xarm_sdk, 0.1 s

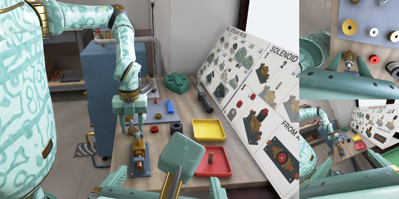R 434 -248 236, 17 92 -36, 98 -20 -4, 110. L 348 206 21, -1 0 -100, 100 -2 -1, 48. Camera 421 -467 465, -1 90 -45, 100 -1 -5
right.set_servo_cartesian([434.5, -248.4, 236.0, -174.1, -68.6, 73.0])
right.set_gripper_position(850)
left.set_servo_cartesian([348.2, 206.0, 20.8, -179.4, 0.0, 89.0])
left.set_gripper_position(368)

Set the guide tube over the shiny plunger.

right.set_servo_cartesian([434.5, -248.6, 235.9, -174.1, -68.6, 73.0])
left.set_servo_cartesian([348.5, 206.0, 17.4, -179.5, 0.1, 89.0])
